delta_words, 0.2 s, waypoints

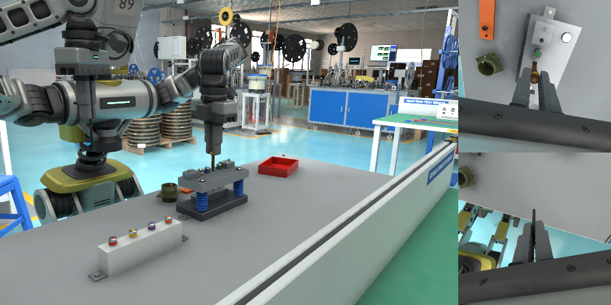R -277 92 686, 0 100 0, -17 0 -99, 5. L -35 197 839, 0 100 0, 76 0 -65, 13. Base. Camera 1143, 1 24 97, 100 -2 0

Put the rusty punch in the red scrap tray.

R right 0 close 5 L right 5 up 29 away 11 tipnear 1 ccw 2 tipright 1 close 13 B500500500
